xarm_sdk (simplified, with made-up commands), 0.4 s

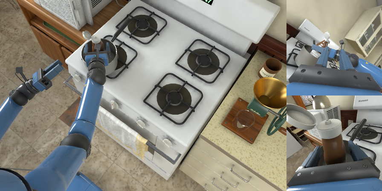R 687 203 1063, 69 65 -31, 69 -73 0, 86. L 488 234 1114, 88 -32 35, -45 -76 46, 34. Camera 202 -412 2029, 38 27 -89, 60 -80 2
right.set_servo_cartesian([687.2, 203.4, 1063.3, 179.5, -71.8, 43.9])
right.set_gripper_position(779)
left.set_servo_cartesian([487.7, 233.8, 1113.7, 52.9, -54.9, 102.0])
left.set_gripper_position(312)

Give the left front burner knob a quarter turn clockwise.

right.set_servo_cartesian([676.7, 193.8, 1068.7, 179.4, -71.7, 44.0])
left.set_servo_cartesian([487.8, 237.7, 1097.2, 58.1, -52.2, 98.6])
